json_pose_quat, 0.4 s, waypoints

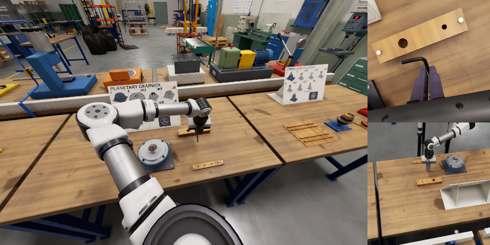R 740 11 84, 25 3 -97, 22 -98 2, 5. Base. Camera 252 13 607, 72 12 -68, 16 -99 0
{"arm": {"position": [0.740, 0.011, 0.084], "rotation": [0.003, -0.985, -0.110, -0.130], "gripper": 0.005}, "base": [0.000, 0.000, 0.000]}

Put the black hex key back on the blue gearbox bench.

{"arm": {"position": [0.694, 0.024, 0.049], "rotation": [-0.003, -0.991, -0.049, 0.125], "gripper": 0.000}}
